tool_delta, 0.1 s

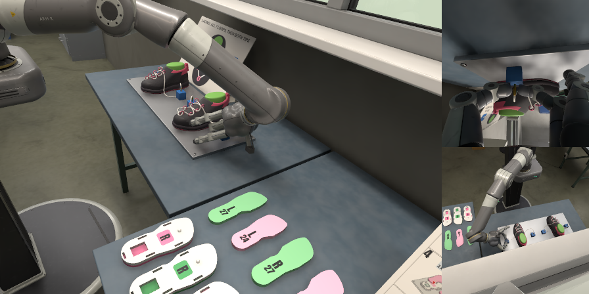R 57 479 776, -31 68 66, -92 -4 -38, 9, tips 0 -18 158, 30 102 173, 0 14 160, -30 106 171. Base. Camera 532, 5 58 81, 100 -9 0

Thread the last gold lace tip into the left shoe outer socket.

R497501498500500500509t500495500i500518488m500503500r500514490 B500500500
